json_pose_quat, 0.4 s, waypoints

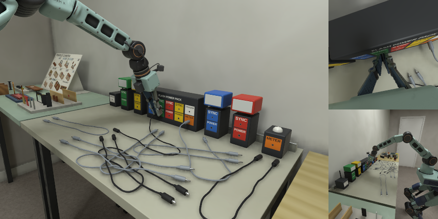R 752 59 55, 44 0 -90, 0 -100 0, 12. Base. Camera 115 -565 312, 71 65 -27, 68 -74 2
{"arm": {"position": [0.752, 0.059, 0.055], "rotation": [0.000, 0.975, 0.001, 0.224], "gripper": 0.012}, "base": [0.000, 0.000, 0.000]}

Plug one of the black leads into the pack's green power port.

{"arm": {"position": [0.750, 0.059, 0.055], "rotation": [0.000, 0.975, 0.001, 0.221], "gripper": 0.027}}
